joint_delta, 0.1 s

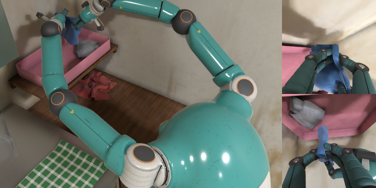R joints 137 34 -99 48 -71 55 118, 732 12 1224, 67 28 -69, -33 94 7, 0, tips 0 -24 144, 12 -6 143, -12 -6 144. L joints 109 37 -49 46 -97 41 -44, 812 39 1228, 77 -55 -32, -14 -64 75, 2, tips 0 24 144, 12 5 145, -12 5 144. Torso joints 443. Base. Camera -266 534 1848, 54 -49 -68, -66 -75 2

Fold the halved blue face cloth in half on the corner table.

R499495499495502509495499t500509497i500496498m500495497 L499500496501499506503498t500489496i500506497m500506497 B500500500
